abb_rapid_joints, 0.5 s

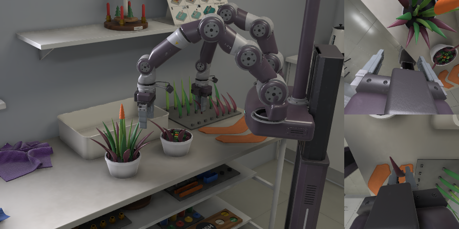R joints 11 21 38 105 2 15 -74, 374 -245 163, 0 1 -100, 88 -47 0, 22. L joints 6 39 4 87 0 50 -6, 523 237 283, 0 0 -100, 0 -100 0, 94. Torso joints 794. Base. Camera 143 1649 922, 18 -90 -39, -98 -20 2
T_ROB_R: MoveAbsJ [10.6,20.7,38.3,105.4,2.1,15.5,-74.4], vmax, fine, tool0;
T_ROB_R: g_MoveTo 21.7;
T_ROB_L: MoveAbsJ [6.0,38.8,4.2,86.5,-0.1,50.4,-5.9], vmax, fine, tool0;
T_ROB_L: g_MoveTo 94.0;
Set_torso [794.3];
Set_base [0.0,0.0,0.0];

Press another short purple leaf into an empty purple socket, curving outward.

T_ROB_R: MoveAbsJ [-7.0,18.4,37.5,104.7,2.8,19.8,-107.8], vmax, fine, tool0;
T_ROB_R: g_MoveTo 0.0;
T_ROB_L: MoveAbsJ [6.0,38.8,4.3,86.6,0.0,50.4,-6.0], vmax, fine, tool0;
Set_base [0.2,0.0,0.0];
